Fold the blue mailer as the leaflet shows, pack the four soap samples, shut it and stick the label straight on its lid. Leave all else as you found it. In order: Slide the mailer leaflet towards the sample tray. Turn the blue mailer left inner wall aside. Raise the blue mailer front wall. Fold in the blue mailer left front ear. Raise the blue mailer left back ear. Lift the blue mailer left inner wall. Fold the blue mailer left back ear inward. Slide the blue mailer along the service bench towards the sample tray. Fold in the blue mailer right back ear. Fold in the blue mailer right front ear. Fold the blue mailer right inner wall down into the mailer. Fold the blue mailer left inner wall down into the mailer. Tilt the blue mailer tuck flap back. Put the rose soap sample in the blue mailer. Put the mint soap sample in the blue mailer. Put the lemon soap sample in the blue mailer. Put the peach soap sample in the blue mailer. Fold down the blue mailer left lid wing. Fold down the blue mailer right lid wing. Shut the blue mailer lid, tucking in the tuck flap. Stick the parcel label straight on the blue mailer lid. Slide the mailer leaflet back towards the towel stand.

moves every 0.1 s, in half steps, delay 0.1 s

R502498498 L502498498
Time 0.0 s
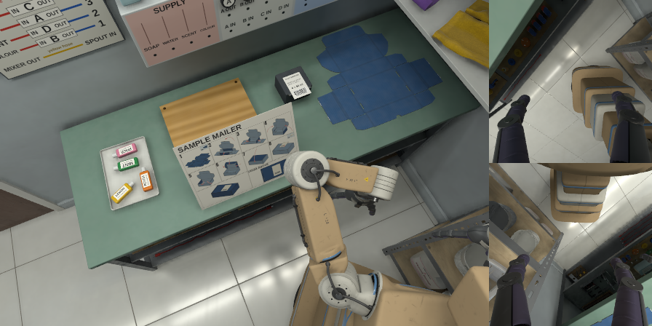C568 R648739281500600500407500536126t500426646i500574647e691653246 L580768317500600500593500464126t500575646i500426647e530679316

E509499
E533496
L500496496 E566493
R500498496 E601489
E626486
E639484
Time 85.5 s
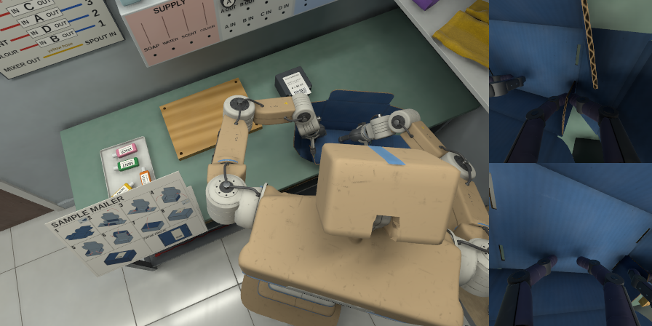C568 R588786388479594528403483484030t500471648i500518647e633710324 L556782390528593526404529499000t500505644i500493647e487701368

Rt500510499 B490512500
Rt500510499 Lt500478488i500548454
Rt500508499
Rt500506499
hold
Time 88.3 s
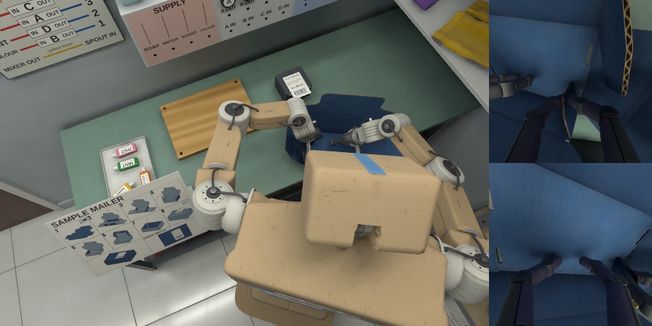C568 R582786385478594527403482484035t500472647i500524647e625710321 L554782388528592526404529498000t500502642i500491647e484701364

R576446454510448499500t500504499 Lt500477485i500547462
R594446452510446499500t500513500
R601452464508458501500t500513500
R606462479504476502500
R605470503
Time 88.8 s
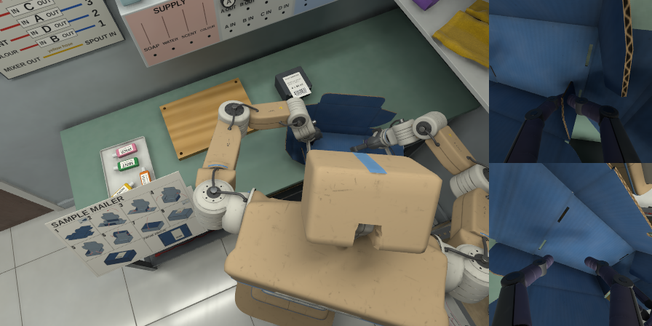C568 R598775377471592526413485453049t500464647i500530647e648706313 L554783388528592526404530498000t500502641i500491647e483702364

R602474532
R582480550
R546492560
R518504558
R499520544498500498500
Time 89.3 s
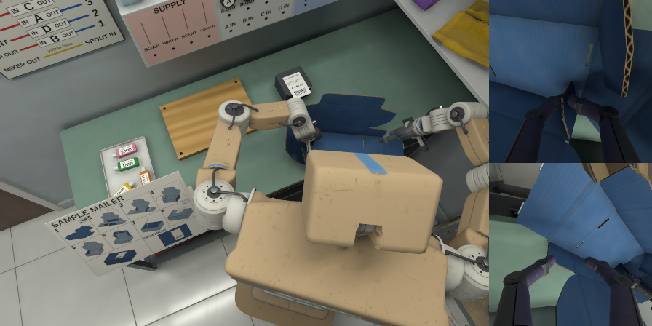C568 R623769384467591524417484447045t500468647i500530647e649697316 L554783388528592526404529498000t500502641i500491647e483702364

R493530533500502498500e396484549
R482530524502502496500
R467532513
R463530492
R475518474500500500500
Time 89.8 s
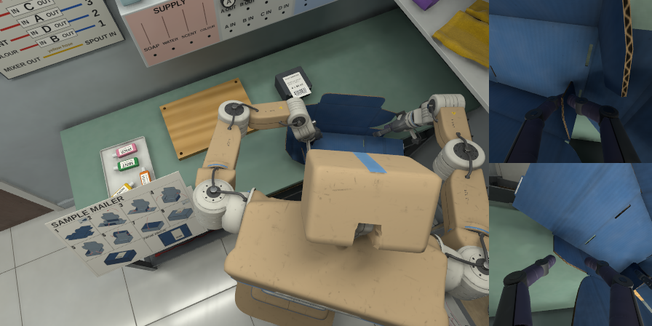C568 R620776393468592524417485447045t500468647i500530647e628694326 L554783388528592526405530498000t500502641i500491647e483702364

R495498468
R496494464t500501499
R486496457e554532460
R475498452e544538459
R465498453500500500500
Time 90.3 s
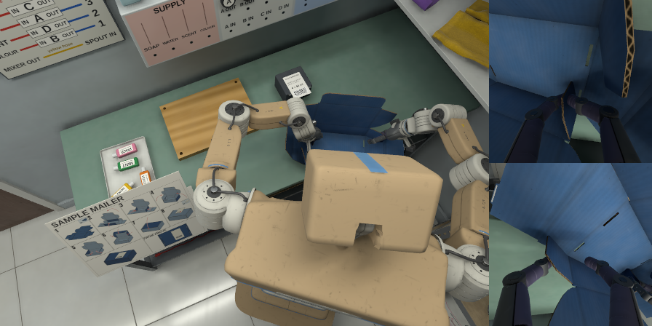C568 R615778385469592524416485447046t500467646i500530647e644701317 L554783388528592526405530498000t500502641i500491647e483702364

R456498462t500502500
R449498475t500503500
R450498485
R453498493
R470498497t500507499
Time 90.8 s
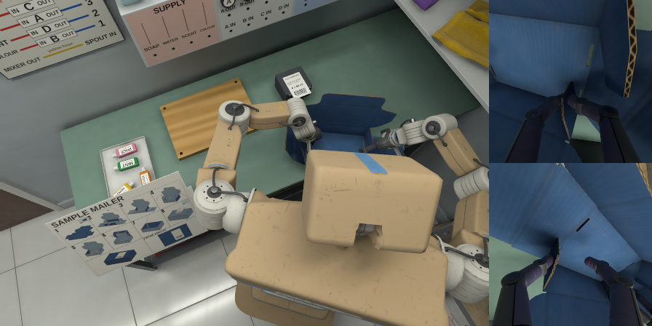C568 R605778377470592524416486448049t500465647i500530647e648708312 L555783388528592526405530498000t500501641i500491647e483702364

R506494495t500510499
R547490491t500512499
R575488488t500510498
R577486488t500500499
R549490491t500496501
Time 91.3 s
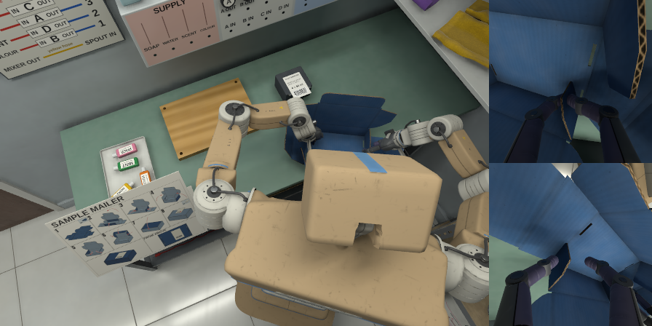C568 R609777376469592524416486447041t500472646i500530647e652707310 L555783388528592526405530498000t500501641i500491647e483702364

hold
Rt500497501
L491518495
hold
hold
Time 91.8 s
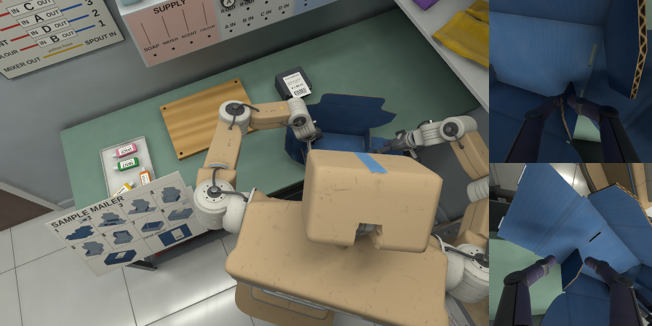C568 R618776375469592524416485447045t500469646i500530647e655705308 L555783388528592526405530498000t500501641i500491647e483702364

R498498500
R496498500
hold
hold
R500498496500504502500t500499500i500501500
R505492485499522512500t500495500i500505500 L493520495
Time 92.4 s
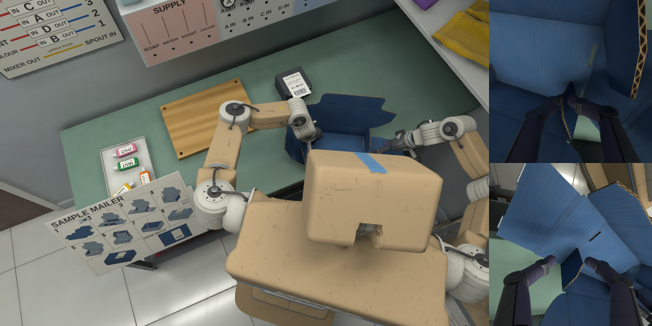C568 R617776375469592524416485447045t500469646i500530647e654705308 L555783388528592526405530498000t500501641i500491647e483702364

R509484473498542520500 L493522495
R513480467497554526500i500504500
R512480465495554529500 L491522495
R512480465495554529500t500499500
R511480467495554529500
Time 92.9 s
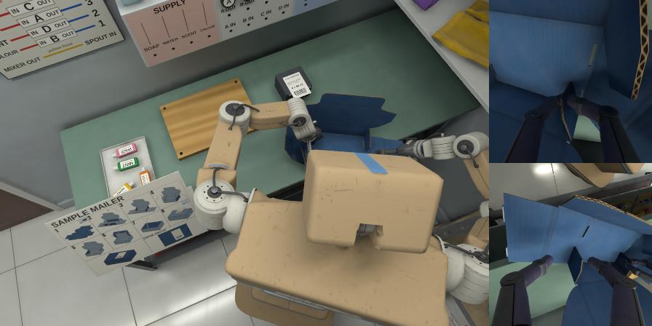C568 R620772368463586536407466484054t500464646i500535647e663711295 L555783388528592527405530498000t500501641i500490647e483702364

R511482467497554528500
R508482461497554528500
R498486446496546524500
R487492429496536519500
R472504418499520512500
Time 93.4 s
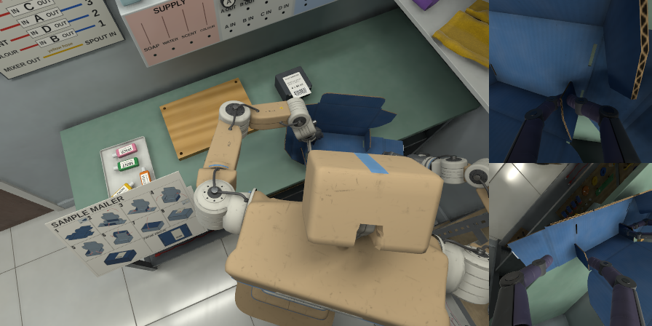C568 R622768357464579550420446527055t500464646i500535647e670715276 L555783388528592527405530498000t500501640i500490647e483702364

R458516422
R446540461500500502500
R442552506
R463528534
R490494541
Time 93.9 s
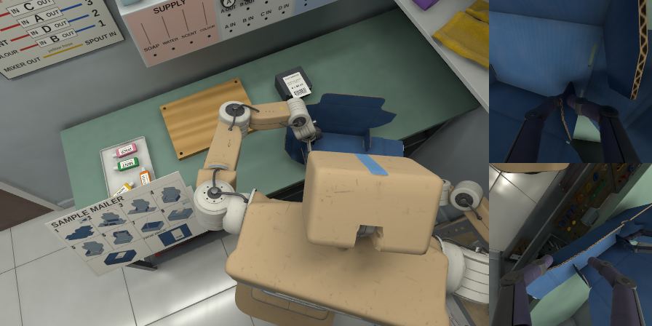C568 R610777348464578551424443531055t500464646i500535647e669721266 L555783388528592527405530498000t500501640i500490647e483702364

R497472549
R488466556
R471470553
R457474547
R445480532t500502499
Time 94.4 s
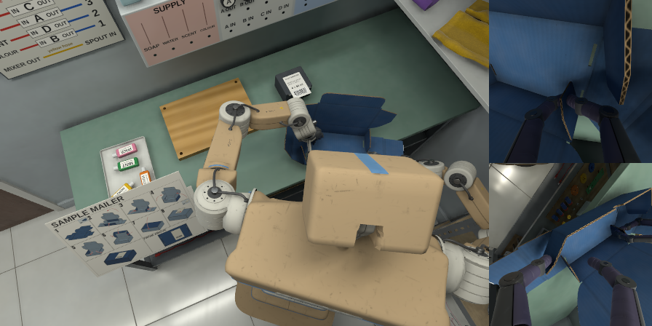C568 R607771361464578552424443531057t500462646i500535647e664722279 L555783388528592527405530498000t500501640i500490647e483702364

R442488520t500503499
R441496510
R446500500t500503500
R459502494t500503500
R481502492
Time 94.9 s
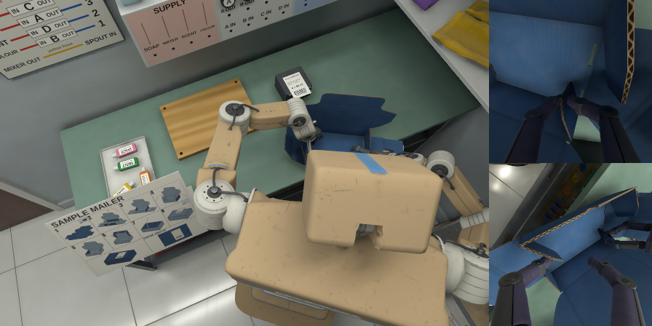C568 R593769365464578552424444531055t500463646i500535647e656725290 L555783388528592527405530498000t500501640i500490647e483702364

R533496493
R584490491
R611490485
R612490478502496496500t500499500
R601488469508484479500t500498500
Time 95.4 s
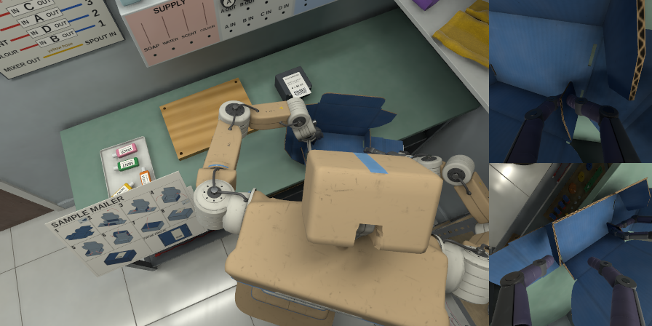C568 R609769362464578552423444531053t500465646i500535647e663722283 L555783388528592527405530498000t500501640i500490647e483702364

R591484463514472462500
R576488456517464452500
R566498455519466450500
R556534456520480458500e521482428
R544572457521496468500
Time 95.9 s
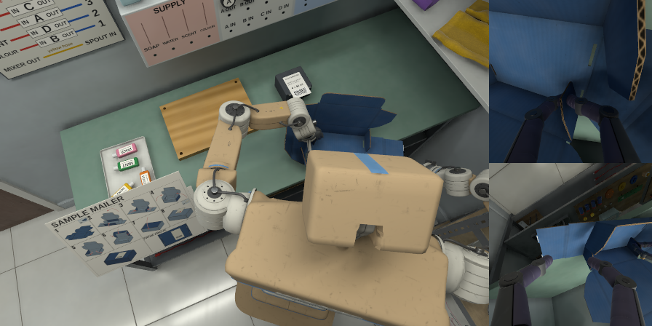C568 R631767352479580556404473503055t500464646i500535647e674712269 L555783388528592527405530498000t500501640i500490647e483702364

R536592458522506476500
R534594460520510480500
R523560473515508488500
R509524487508506495500
hold
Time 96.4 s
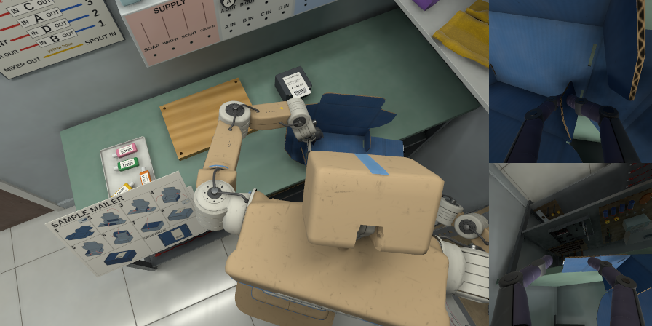C568 R640786344493574567401489503055t500464646i500535647e672715250 L555783388528592527405530498000t500501640i500490647e483702364

hold
hold
hold
R501536506500500498500 L491524495
R502570516 L491528495
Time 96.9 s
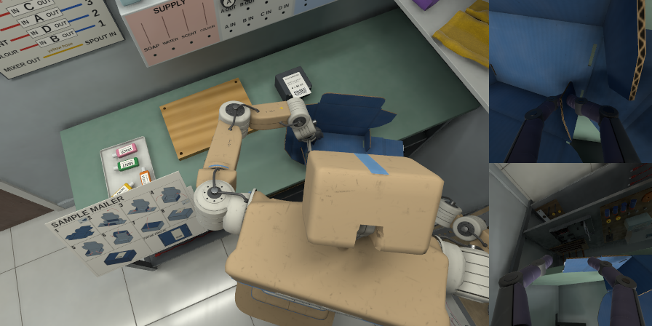C568 R640787344495573568401489504055t500464646i500535647e672716249 L555783388528592527405530498000t500501640i500490647e483702364

R504558538
R506524558
R505492548
R500470520
R498450504498498502500
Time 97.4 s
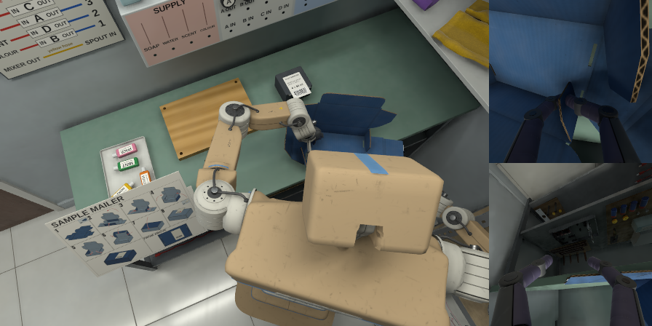C568 R641796353495573568401490504055t500464646i500535647e666725256 L555783388529592527405530498000t500499639i500489648e483702364

R496438504497494506500
R487428509493490513500i500501500
R477424512488488517500
R466426518484486522500
R454432521481484526500
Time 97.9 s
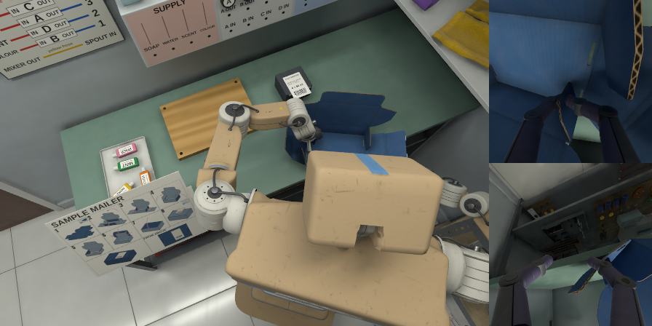C568 R639782355486576564401483499055t500464646i500535647e672717260 L555783389529592527405531497000t500499639i500489648e483702364

R442444524477484529500i500502500
R436454527473486529500
R435466535473488529500i500503500
R436478543473488527500
R434494543472490525500i500503500
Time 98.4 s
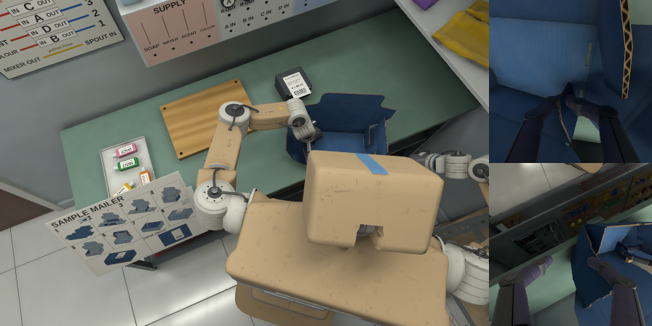C568 R623770362458580543410457492054t500463646i500535646e670714279 L555784389529592527405530497000t500499639i500489648e483702364

R435504531470500523500i500503500e457490587
R449506493459532514500i500504501e480486544
R460504460448566505500i500508502e504478516
R466502445446578506500i500511503e512478501
R468500447447578515500i500512503e510484497
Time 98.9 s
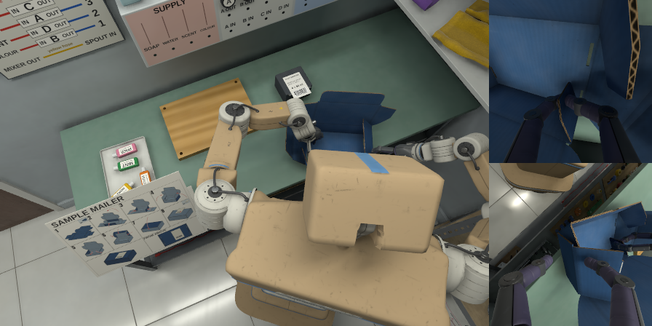C568 R612770361455585527421448533050t500463646i500530645e664711294 L555784389529592527405530497000t500499639i500489648e483702364

R469502457455574527500i500513502e508504483
R468506467463576536500i500513502
R459510476480584540500
R458510486494586537500
R471508509500558524500
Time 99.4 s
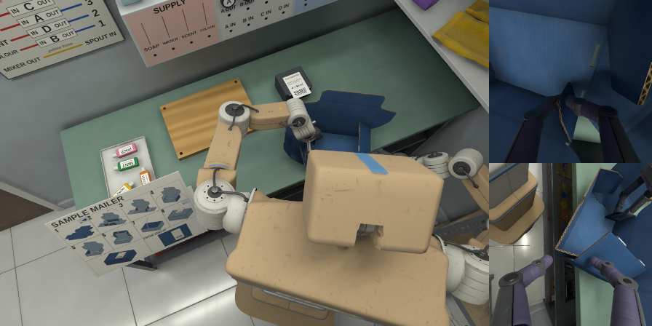C568 R605771353452582532473452583058t500463646i500538647e667714286 L555784389529592527405530497000t500499639i500489648e483702364

R487506531i500504501 L493524493
R497504545500504502500t500503500i500499500
R498506540498500500500t500515498i500478497
R495520527494500501500t500527493i500460489
R492532517488494497500t500532489i500454483
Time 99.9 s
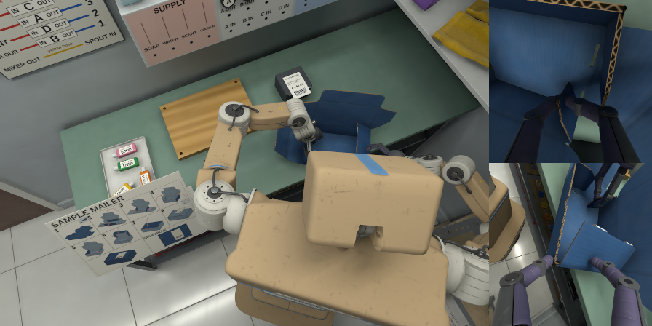C568 R603772361453576544500450587053t500467646i500537646e664719284 L555783389529592527405531497000t500499639i500489648e483702364

R499532510480466484500t500521493i500469490
R509528511479434472500t500509498i500487498
R513528505484422465500t500503500i500499503e457432611
R514528497495428466500t500499501i500505506e467428586
R513528493497452474500t500506500i500500506e475452553
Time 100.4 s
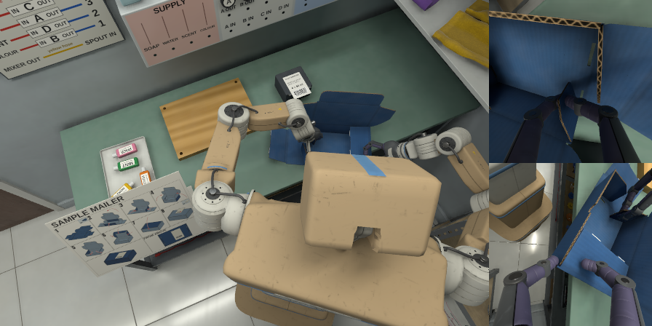C568 R603774362455588517456462581036t500472644i500525639e658710302 L554783388529592527405531497000t500499639i500489648e483702364

Rt500506500i500499506
Rt500503501i500500506
Rt500500501i500501506
R502526496i500502505
R512506501491498495500i500502506 L495526494
R519488508491494495500e492466521 L495528494
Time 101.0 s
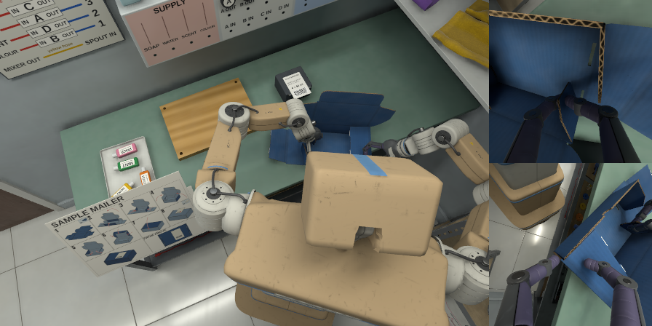C568 R605774361458590512442463573037t500474646i500528641e657703307 L555783388529592527405530497000t500499639i500489648e483702364

R509496511t500490500i500505504e492464521
R490510505t500489500i500506502e488480517 Lt500481489
R484526498e487502509
R486534497i500507502
R494528499
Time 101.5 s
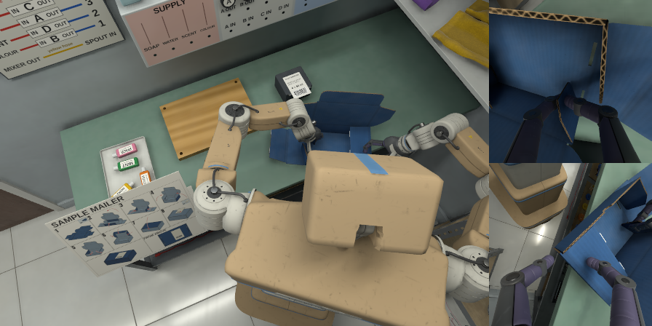C568 R606774363459591509440466572053t500465646i500535646e656698310 L555784389529592527405531497000t500498638i500488648e483702364

hold
Ri500497500
Ri500496500
R498504496502498498500t500505500i500500499
R496502496517490488500
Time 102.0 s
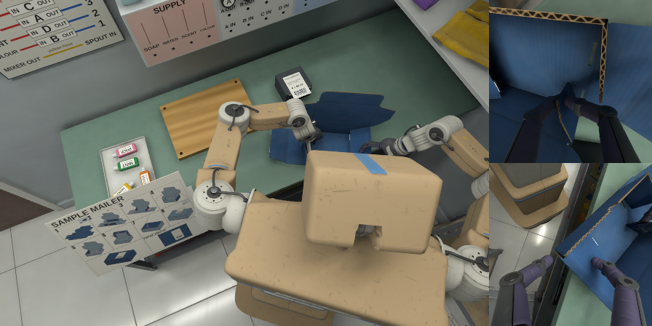C568 R605777363460591509440467572060t500464646i500541647e655700311 L555784389529592527405531497000t500498638i500488648e483702364

R492502497532478479500t500505500
R492502497541472472500t500505500i500499500
R490500499541468472500t500505500i500499500
R489502509524460475500t500505500
R488506521504452478500t500505500
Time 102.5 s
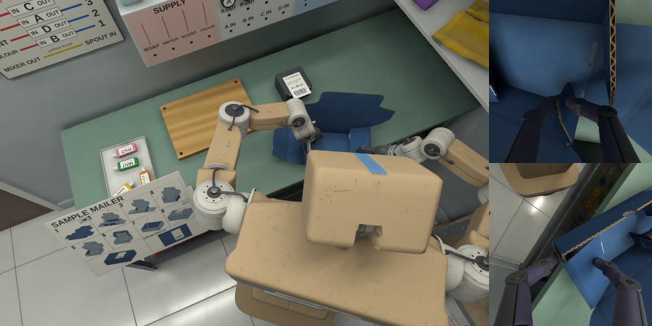C568 R604778364474592528419463546053t500473646i500543646e659701307 L555784389529592527405531497000t500498638i500488648e483702364

R491512529494452477500t500505500
R493518527493458473500t500505499i500490500
R494522525493466471500t500505498
R496522522495474472500t500506498i500490500
R498522516495486474500t500507498i500494500
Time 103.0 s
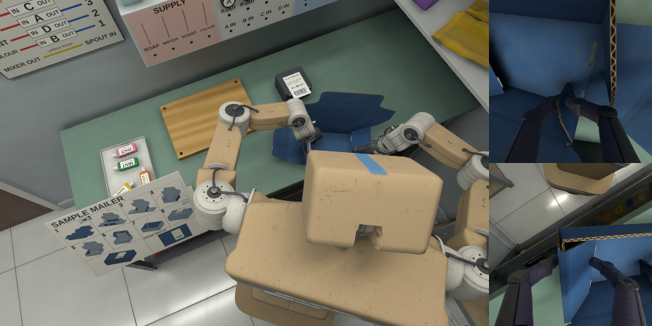C568 R603782370487598516402485513044t500475646i500536646e645697318 L555784389529592527405530497000t500498638i500488648e483702364

R501518506498498478500t500509498i500493500
R504516500498502484500t500510498i500493499
R506514499501502490500t500510498i500491499
R506510497500502498500t500510498i500490499
R504506498501500506500t500510498i500489499
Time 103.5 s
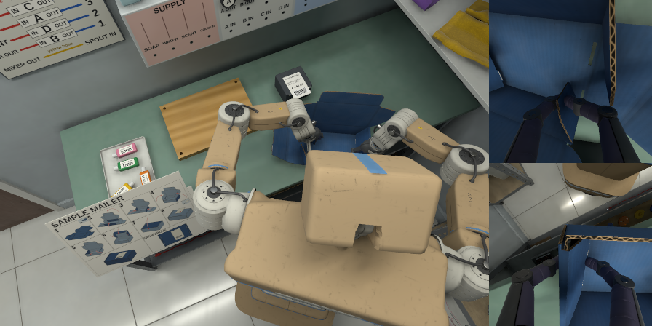C568 R605786371501599514400499510030t500483644i500529645e635696323 L555784389529592527405531497000t500498638i500488648e483702364

R504502498501498514500t500510497i500489498
R502500498502498522500t500511497i500487497
R504496498503498528500t500512496i500487496
R502494498503496530500t500512496i500487496
R502492498503496530500t500513495i500487496
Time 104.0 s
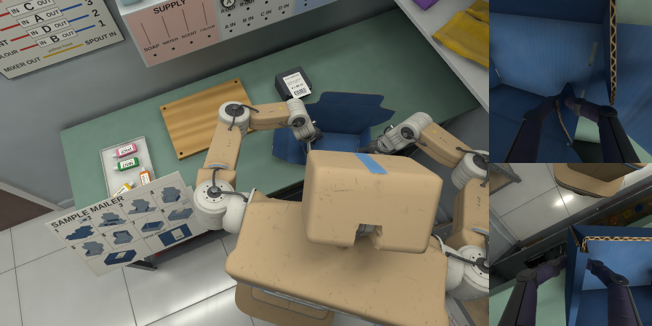C568 R606787371485598515402484508014t500489644i500520644e642698320 L555784389529592527405531497000t500498638i500488648e483702364

R502490498503496526500t500514495i500487496
R500490498502498516500t500515494i500486495
Rt500516494i500483494
Rt500517493i500481493
Rt500517492i500479492
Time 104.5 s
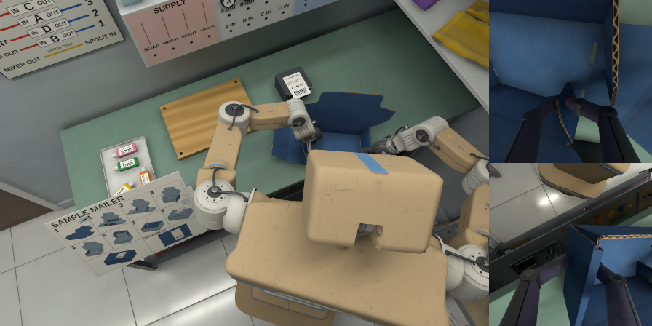C568 R607786371472595516405470505011t500492645i500519645e649699315 L555784389529592527405531497000t500498638i500488648e483702364

Rt500518490i500478490
Rt500519490i500477489
hold
R494494501502500500500i500475488 L493522493t500488493i500537478
R496496500504502496500t500520489i500474487 L498510496498500502500t500497499i500510497
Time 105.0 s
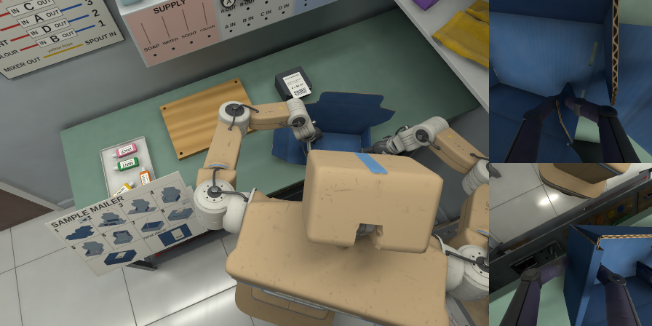C568 R607786371472595516405470505009t500492645i500518645e649699315 L555784389529592527405531497000t500498638i500488648e483702364

R496498498505502491500t500517491i500478490 L500498498500500500500t500502500i500499500
R496496496505502491500t500513493i500488495e498492504 L500494498t500504501i500497500
R496496496505502491500t500511494i500491496 L498488496t500508502i500494499
R498496496505504491500t500507497i500495498 L497468494500500500500t500515505i500494498
R498496496505502491500t500503499i500501500 L497444490t500518506i500497499
